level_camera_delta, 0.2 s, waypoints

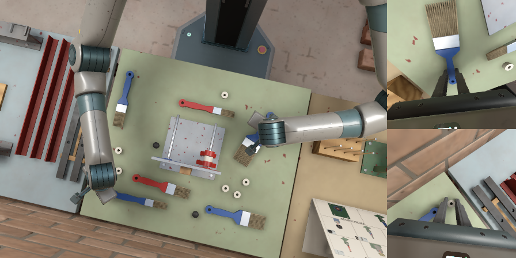R -341 1147 -84, -32 93 -20, -54 0 84, 23. L 246 1148 143, 14 97 21, -83 0 55, 22. Base. Camera 1166, -1 99 11, 100 1 0

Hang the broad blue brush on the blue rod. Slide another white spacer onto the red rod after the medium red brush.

R500502500500500500477 L500485500500499500478 B500500500
